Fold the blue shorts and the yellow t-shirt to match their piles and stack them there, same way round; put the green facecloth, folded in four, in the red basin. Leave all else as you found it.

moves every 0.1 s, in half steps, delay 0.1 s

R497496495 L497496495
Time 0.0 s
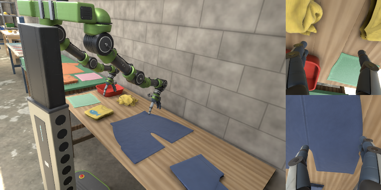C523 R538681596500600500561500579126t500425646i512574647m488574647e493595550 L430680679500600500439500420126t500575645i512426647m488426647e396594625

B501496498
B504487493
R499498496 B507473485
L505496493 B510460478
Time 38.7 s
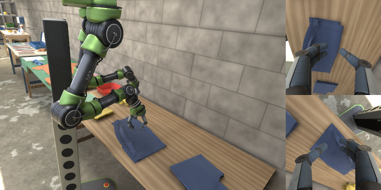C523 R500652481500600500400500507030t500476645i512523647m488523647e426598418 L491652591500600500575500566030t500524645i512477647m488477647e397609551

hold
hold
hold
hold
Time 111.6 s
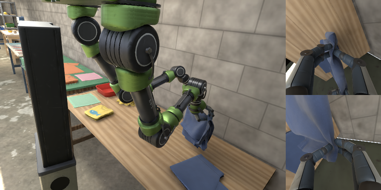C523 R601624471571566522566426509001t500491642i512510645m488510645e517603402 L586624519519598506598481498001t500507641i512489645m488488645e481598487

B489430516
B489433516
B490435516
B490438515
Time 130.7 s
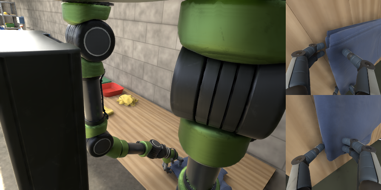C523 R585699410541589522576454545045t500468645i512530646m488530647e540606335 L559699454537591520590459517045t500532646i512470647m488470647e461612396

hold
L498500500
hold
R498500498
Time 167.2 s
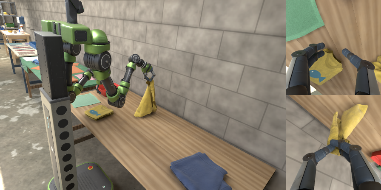C523 R525620616536588530407533514000t500496641i512500643m488508645e462642553 L417674664513598511598485516044t500531646i512470647m488470647e362653579

R475500529 B500484500
R475500529 B500484501
R471498528 B500483501
R469498530 B500483501
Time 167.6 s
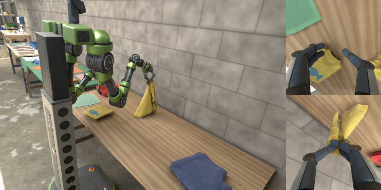C523 R526620616536588530407533514000t500496641i512500643m488508645e465641551 L421675659513598511598485516044t500531646i512470647m488470647e367653575

R471498532 B500483500
R471498532502502500500 B500483500
R470498534 B500483500
R468498534 B500482501
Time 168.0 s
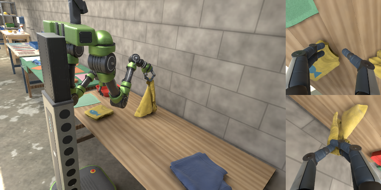C523 R526620616536588530407533513000t500496641i512500643m488508645e467640548 L424674654513598512598485516044t500531646i512470647m488470647e371653569

R468498534 B500482501
R468498534500500500500 B500482500
R468498534 B500482500
R468498534 B501482500
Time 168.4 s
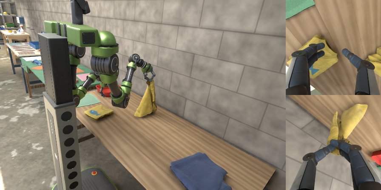C523 R526620616536588530407533514000t500496641i512500643m488508645e470639545 L430674648513598512598485516044t500531646i512470647m488470647e376653563

R468500536 B501482501
R470498534 B500482501
R468498536 B500481501
R468496534 B500482500
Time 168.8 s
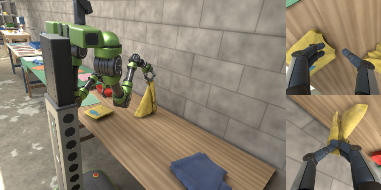C523 R526620616536588530407533514000t500496641i512500643m488508645e472637543 L434675642513598511598485516044t500531646i512470647m488470647e381653557

R469498532 B500482500
R470498534 B500482500
R468498534 B500482501
R469498532 B500483501
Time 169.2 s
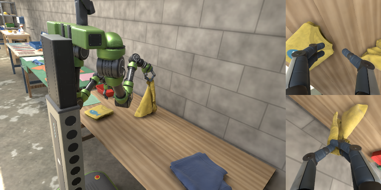C523 R526620616536588530407533514000t500496641i512500643m488508645e475635540 L438674637513598512598485516044t500531646i512470647m488470647e385653551

R471500530 B500484500
R471498530 B500484500
R471498532 B500484500
R473498530 B500484501
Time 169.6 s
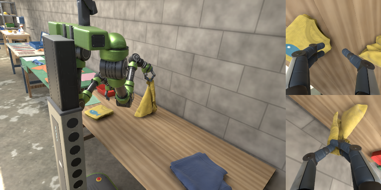C523 R526620616536588530407533514000t500496641i512500643m488508645e477633538 L443674631513598512598485516044t500531646i512470647m488470647e390653546

R473498528 B501484500
R474498526 B501485500
R476498527 B500486500
R476498525500502500500 B500487501
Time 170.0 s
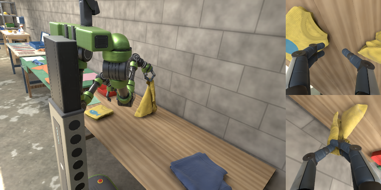C523 R526620616536588530407533514000t500496641i512500643m488508645e480631536 L448674626513598512598485516044t500531646i512470647m488470647e394653541

R474498524 B500487501
R476496523 B500487500
R481498521 B500488500
R483498520 B500489500
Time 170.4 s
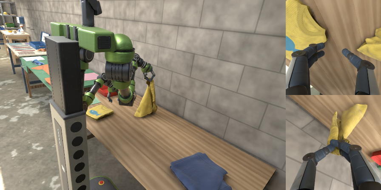C523 R525620616536588530407533514000t500496641i512500643m488508645e482629534 L451674622513598512598485516044t500531646i512470647m488470647e397653537

R483498520 B500489501
R481498519 B500490500
R481498515 B500491500
R484498514 B500492500
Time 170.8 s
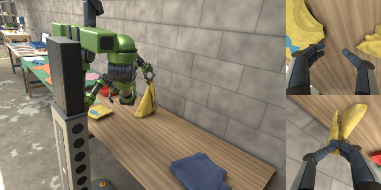C523 R525620616536588530407533514000t500496641i512500643m488508645e483627533 L454674618513598512598485517044t500531646i512470647m488470647e400653533

R486498512 B500492501
R488498512 B500493500
R490498511 B500494500
R491498509 B500495500
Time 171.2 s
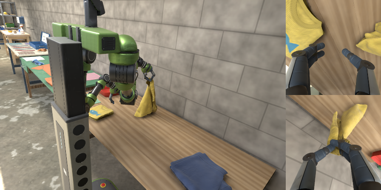C523 R525620616536588530407533514000t500496641i512500643m488508645e484626532 L455674616513598512597485517044t500531646i512470647m488470647e402653531

R491498507 B500496500
R493498505 B500497500
R494498501 B500498500
R496498499 B500498500
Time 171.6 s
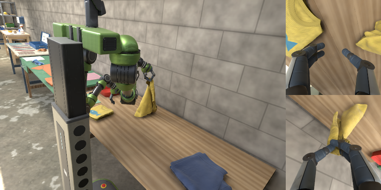C523 R525620616536588530407533514000t500496641i512500643m488508645e485625531 L457674614513598512598485517044t500531646i512470647m488470647e404653529

hold
hold
hold
hold
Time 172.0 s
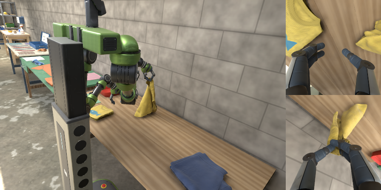C523 R525620616536588530407533514000t500496641i512500643m488508645e485625531 L457674614513598512598485517044t500531646i512470647m488470647e404653529

hold
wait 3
L503498507t500495500i500506500m500505500
L505498519
L511498536t500495500m500505500
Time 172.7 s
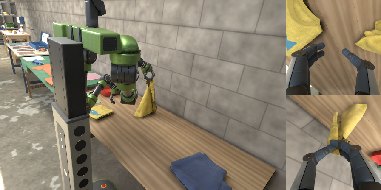C523 R525620616536588530407533514000t500496641i512500643m488508645e485625531 L457674614513598512598485517043t500531646i512471647m488470647e404653529

L514498551498500502500t500499500i500501500m500501500
L520500566t500493498i500506498m500506498
L528500577497498504500t500498500i500502500m500503500
L537502589t500494499i500505499m500505499
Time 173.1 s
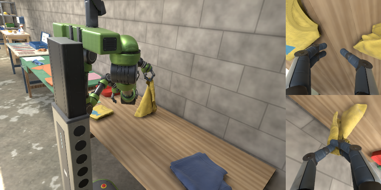C523 R525620616536588530407533514000t500496641i512500643m488508645e485625531 L459675621512599511598486517033t500525645i512476647m488475646e407654537

L544502594497498504500t500501501i500499501m500499501
L550504595497498504500m500499501
L557504592497498504500
L561506586498498502500
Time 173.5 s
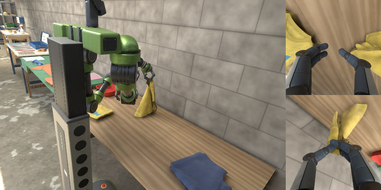C523 R525620616536588530407533514000t500496641i512500643m488508645e485625531 L465675635510599509598488518028t500523645i512478647m488477646e413655552

L566506581498496502500
L571508574498496502500
L576510569497496504500
L586512562497496504500
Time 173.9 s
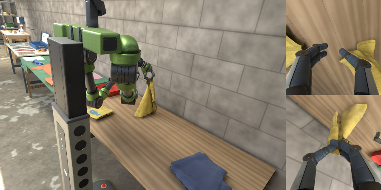C523 R525620616536588530407533514000t500496641i512500643m488508645e485625531 L475677649509599507598490520029t500524646i512478647m488477647e419653567

L593514555497494504500
L602518546497492504500
L609520539497492504500
L615524530498492502500
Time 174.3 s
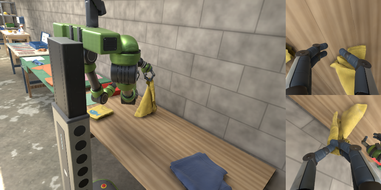C523 R525620616536588530407533514000t500496641i512500643m488508645e485625531 L488679658506600505597493523029t500524646i512478647m488477647e428648578

L616528524498492502500
L613532514498490502500
L609534505497490504500
L600536495497492504500
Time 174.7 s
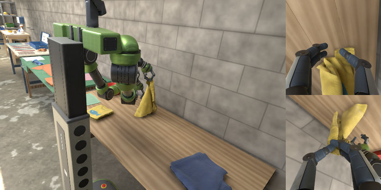C523 R525620616536588530407533514000t500496641i512500643m488508645e485625531 L506684663504600503596495527029t500524646i512478647m488477647e438642586

L591540486497492504500
L583542476
L574544469500494502500
L562540467500496502500
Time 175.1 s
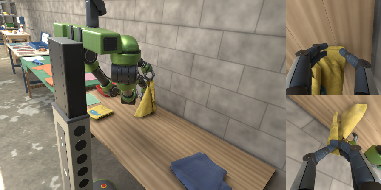C523 R525620616536588530407533514000t500496641i512500643m488508645e485625531 L519689663502600502595498531029t500524646i512478647m488477647e447637589

L552538466498496502500
L541530472
L530524476498498502500
hold
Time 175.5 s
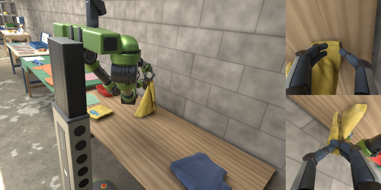C523 R525620616536588530407533514000t500496641i512500643m488508645e485625531 L529697658501600500594499534029t500524646i512478647m488477647e452634589

hold
L501500494
hold
hold
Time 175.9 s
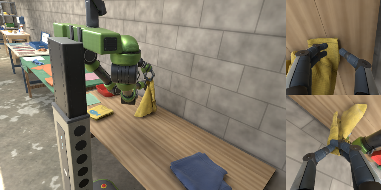C523 R525620616536588530407533514000t500496641i512500643m488508645e484625531 L532699656500600500594500534029t500524646i512478647m488477647e454633589

L503514496502498500500
L504528499502496500500
L504542499502494500500
L504544499500492500500
L503532496
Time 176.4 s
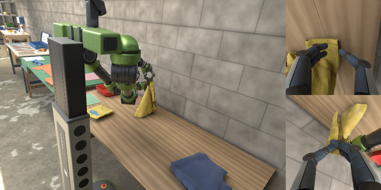C523 R525620616536588530407533514000t500496641i512500643m488508645e484625531 L532702656500600500594500535029t500524646i512478647m488477647e455632590

hold
hold
hold
L498500498
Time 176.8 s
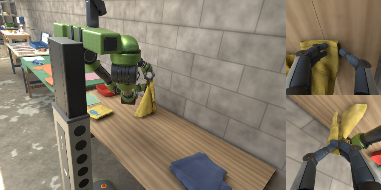C523 R525620616536588530407533514000t500496641i512500643m488508645e484625531 L533706656500600500593500538029t500524646i512478647m488477647e456631590

hold
L500498498
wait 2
L499500496
L499502496
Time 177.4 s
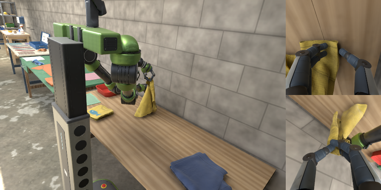C523 R525620616536588530407533514000t500496641i512500643m488508645e484625531 L533707656500600500593500538029t500524646i512478647m488477647e456631590

L498504498
L498506498
L498506498
Li500501500m500501500
